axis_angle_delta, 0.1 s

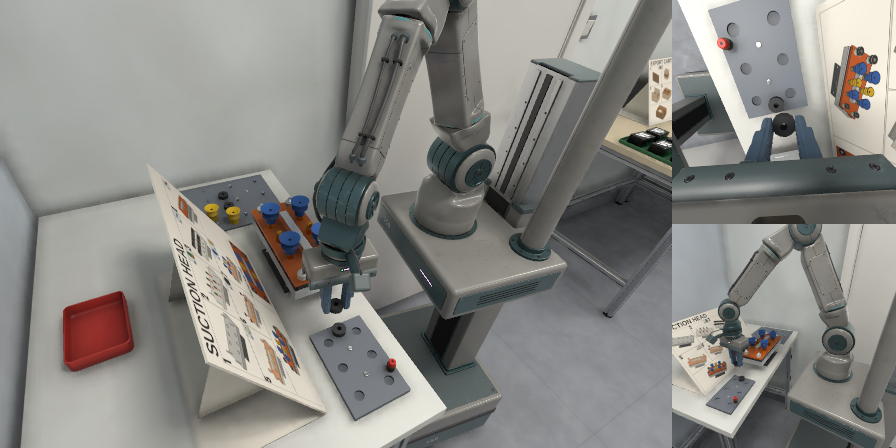R 413 203 103, 1 0 -100, 100 1 1, 25. Base. Camera 586 590 621, -30 -72 -63, -94 33 7

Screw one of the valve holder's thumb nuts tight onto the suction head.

position: -1.0 -3.0 2.1; rotation: -0.01 0.02 1.00 25.1; gripper: 0.0
base: 0.0 0.0 0.0
